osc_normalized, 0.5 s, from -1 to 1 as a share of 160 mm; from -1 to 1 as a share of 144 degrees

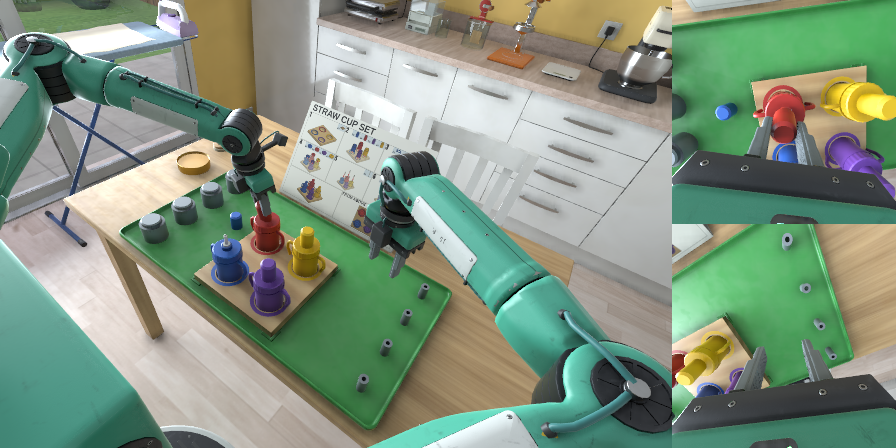R 599 -166 201, 0 0 -100, -25 -97 0, 48. L 590 167 159, 18 -6 -98, -29 -96 1, 31. Base. Camera 131 -329 721, 63 39 -67, 60 -80 10

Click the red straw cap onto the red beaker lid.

[-0.002, 0.000, 0.001, 0.000, 0.000, 0.000, 0.13, 0.056, -0.016, -0.040, 0.013, 0.036, 0.000, 0.70, 0.000, 0.000, 0.000]
